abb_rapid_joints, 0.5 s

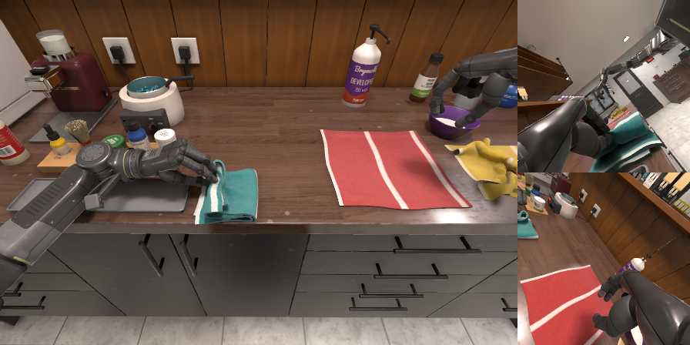R joints 135 69 -113 92 110 -62 -8, 524 -356 1092, 8 5 -100, 87 49 10, 29, tips 15 25 124, 24 69 125, 6 69 125, -10 40 66, -21 39 59. L joints 50 43 -41 86 144 -65 -80, 479 101 964, -1 -81 -58, 2 58 -81, 0, tips 14 -38 124, 17 -54 126, 3 -50 124, -10 -43 56, -22 -42 51. Torso joints 241. Base. Head 0 39. Camera 122 -1 1332, 72 0 -70, 0 -100 0
T_ROB_R: MoveAbsJ [135.0,68.7,-113.0,91.8,110.3,-61.8,-8.3], vmax, fine, tool0;
T_ROB_R: g_MoveTo 29.0;
T_ROB_R: Set_thumb [14.6,24.6,124.4];
T_ROB_R: Set_index [23.8,68.5,125.1];
T_ROB_R: Set_middle [6.5,68.7,125.1];
T_ROB_R: Set_ring [-10.2,40.1,65.6];
T_ROB_R: Set_little [-21.3,39.0,59.4];
T_ROB_L: MoveAbsJ [49.7,43.1,-41.1,86.4,143.9,-64.9,-79.9], vmax, fine, tool0;
T_ROB_L: g_MoveTo 0.0;
T_ROB_L: Set_thumb [13.7,-37.8,123.9];
T_ROB_L: Set_index [16.9,-53.8,125.8];
T_ROB_L: Set_middle [3.1,-50.3,124.3];
T_ROB_L: Set_ring [-10.0,-43.3,55.7];
T_ROB_L: Set_little [-21.8,-41.5,50.9];
Set_torso [240.5];
Set_base [0.0,0.0,0.0];
Set_head [-0.1,39.0];

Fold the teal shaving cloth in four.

T_ROB_R: g_MoveTo 29.2;
T_ROB_R: Set_thumb [14.7,23.8,124.1];
T_ROB_R: Set_ring [-10.2,40.0,65.6];
T_ROB_R: Set_little [-20.5,39.1,59.5];
T_ROB_L: MoveAbsJ [50.0,42.7,-41.8,86.6,143.0,-64.2,-78.9], vmax, fine, tool0;
T_ROB_L: Set_thumb [18.0,-65.7,110.9];
T_ROB_L: Set_index [19.7,-37.1,118.6];
T_ROB_L: Set_middle [5.1,-38.7,117.5];
T_ROB_L: Set_ring [-10.2,-43.6,55.6];
T_ROB_L: Set_little [-21.0,-40.6,51.7];
Set_base [0.0,0.1,0.0];
